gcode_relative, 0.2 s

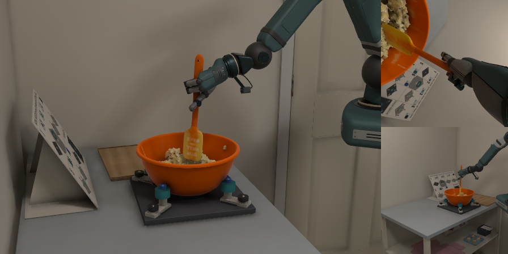R 568 363 313, 95 -1 -32, -1 100 -6, 0, tips 65 95 79, 23 47 57, 5 45 53. Base. Camera 28 1611 606, 36 -89 -28, -93 -38 0

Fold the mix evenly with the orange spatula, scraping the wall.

G91 G1 X-28.5 Y29.4 Z4.6 A0.7 B-0.4 C3.8 S0.0
